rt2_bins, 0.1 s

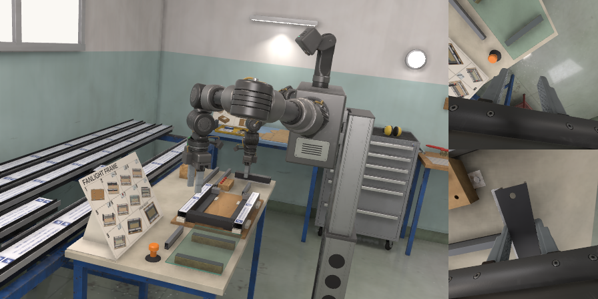R 365 -571 871, 0 0 -100, -5 -100 0, 38. L 394 441 1126, 0 1 -100, -65 76 0, 50. Base. Camera 64 1695 1593, 19 -95 -25, -97 -22 11

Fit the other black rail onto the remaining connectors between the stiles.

0 130 139 136 128 127 128 191 128 128 128 128 128 128 140 128 128 128
